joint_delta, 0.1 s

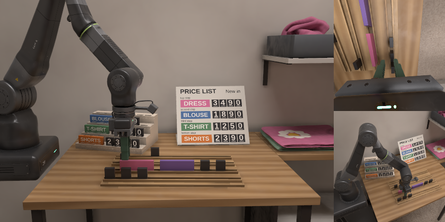R joints 18 40 97 0 44 -16, 468 -199 890, 0 0 -100, -4 -100 0, 24. Torso joints 465. Base. Camera 572 -1167 1225, 2 98 -20, 100 -3 -1

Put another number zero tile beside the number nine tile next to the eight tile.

R512522499499476499500 B500500500
